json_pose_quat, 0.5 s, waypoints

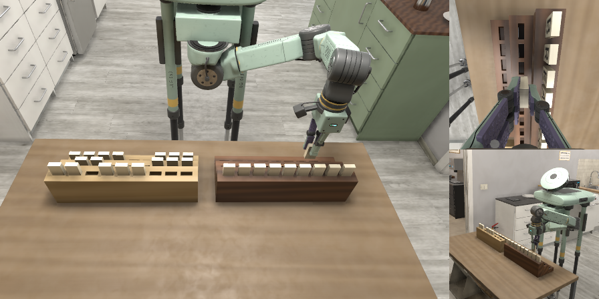R 599 281 163, 0 0 -100, 100 0 0, 11. Base. Camera 1135 -19 742, -67 8 -74, 4 100 7
{"arm": {"position": [0.599, 0.281, 0.163], "rotation": [0.001, 0.706, 0.708, -0.001], "gripper": 0.011}, "base": [0.000, 0.000, 0.000]}

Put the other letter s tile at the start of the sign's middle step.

{"arm": {"position": [0.592, 0.373, 0.127], "rotation": [-0.001, 0.706, 0.709, 0.001], "gripper": 0.000}}
